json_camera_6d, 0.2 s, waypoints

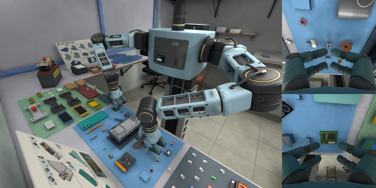R -148 74 825, 9 80 60, -78 -32 54, 37, tips 19 -27 111, 19 26 111, -19 26 111, -19 -26 111. L 42 230 557, 8 79 60, -78 -32 53, 5, tips 19 11 109, 19 -11 109, -19 -11 109, -19 11 109. Base. Camera 506, 0 -86 -52
{"right": {"position": [-0.148, 0.074, 0.825], "rotation": [-0.624, 0.512, -0.591, -0.777, -0.323, 0.541], "gripper": 0.037, "thumb": [0.019, -0.027, 0.111], "index": [0.019, 0.026, 0.111], "middle": [-0.019, 0.026, 0.111], "ring": [-0.019, -0.026, 0.111]}, "left": {"position": [0.042, 0.230, 0.557], "rotation": [-0.616, 0.517, -0.594, -0.783, -0.321, 0.533], "gripper": 0.005, "thumb": [0.019, 0.011, 0.109], "index": [0.019, -0.011, 0.109], "middle": [-0.019, -0.011, 0.109], "ring": [-0.019, 0.011, 0.109]}, "base": [0.000, 0.000, 0.000]}

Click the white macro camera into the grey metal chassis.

{"right": {"position": [-0.148, 0.074, 0.825], "rotation": [-0.624, 0.512, -0.591, -0.777, -0.323, 0.541], "gripper": 0.036, "thumb": [0.019, -0.027, 0.111], "index": [0.019, 0.026, 0.111], "middle": [-0.019, 0.026, 0.111], "ring": [-0.019, -0.026, 0.111]}, "left": {"position": [0.043, 0.234, 0.560], "rotation": [-0.616, 0.516, -0.594, -0.783, -0.321, 0.533], "gripper": 0.006, "thumb": [0.019, 0.011, 0.108], "index": [0.019, -0.011, 0.109], "middle": [-0.019, -0.011, 0.109], "ring": [-0.019, 0.011, 0.109]}, "base": [0.000, 0.000, 0.000]}
